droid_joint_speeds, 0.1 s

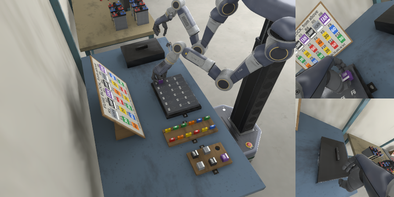R joints 19 27 29 117 -3 -105 -17, 384 -451 167, 0 1 -100, 83 -56 0, 30, tips 15 25 124, 21 69 125, 4 69 125, -12 70 122, -28 72 109. L joints -42 39 -10 69 -22 -83 47, 502 -138 66, 0 1 -100, -100 2 0, 27, tips 15 -25 124, 23 -67 125, 7 -67 125, -10 -41 56, -22 -42 51. Torso joints 589. Base. Camera 785 795 993, -13 -65 -75, -95 29 -8

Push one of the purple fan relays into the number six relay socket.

[0.00, 0.00, 0.00, 0.00, 0.00, 0.00, 0.00, 0.68, 0.000, 0.000, 0.000, 0.000, 0.000, 0.000, 0.000, 0.000, 0.000, 0.000, 0.000, 0.000, 0.000, 0.000, 0.000, 0.08, 0.04, 0.03, 0.36, 0.05, -0.33, -0.24, 0.65, 0.000, 0.000, 0.000, 0.000, -0.011, 0.000, 0.000, 0.000, 0.000, 0.002, -0.012, -0.001, 0.000, 0.000, 0.000, 0.000, 0.000, 0.000, 0.00]
